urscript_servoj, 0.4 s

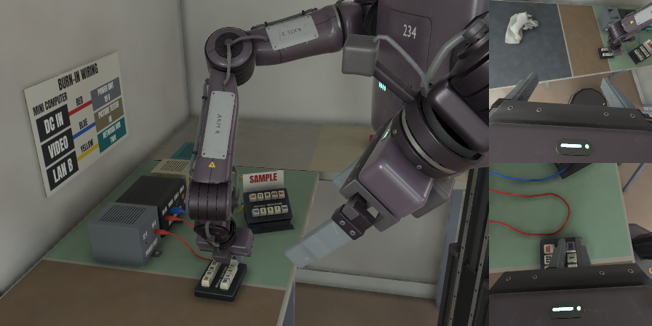R joints 82 4 -138 76 -78 10 98, 382 -208 50, -26 -54 -80, -91 43 0, 16. L joints 69 124 -52 134 -51 41 -88, 362 329 450, 44 -52 -73, -63 -76 16, 110. Torso joints 865. Base. Camera 506 729 687, -15 -90 -40, -98 18 -3
servoj([1.4397, 0.0626, -2.4037, 1.3229, -1.3551, 0.1696, 1.7088]) # right
rq_move(217) # right
servoj([1.2057, 2.1598, -0.9000, 2.3356, -0.8817, 0.7153, -1.5308]) # left
rq_move(0) # left
set_torso([0.865])
set_base([0.000, 0.000, 0.0000])

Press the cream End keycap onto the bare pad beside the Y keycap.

servoj([1.4055, 0.0464, -2.4149, 1.2741, -1.3399, 0.1646, 1.6940]) # right
rq_move(255) # right
servoj([1.2038, 2.1557, -0.8980, 2.3346, -0.8826, 0.7132, -1.5293]) # left
